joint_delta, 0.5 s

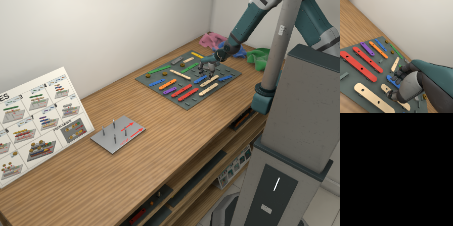R joints -82 43 112 -13 -2, 126 551 89, 3 0 -100, 11 99 1, 28, tips 15 26 125, 24 68 125, 7 68 125. Torso joints 719. Base. Camera -1017 -126 924, 60 48 -64, 64 -77 3

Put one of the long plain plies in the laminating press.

R510487530488499500t500500500i500501500m500500500 B500500500
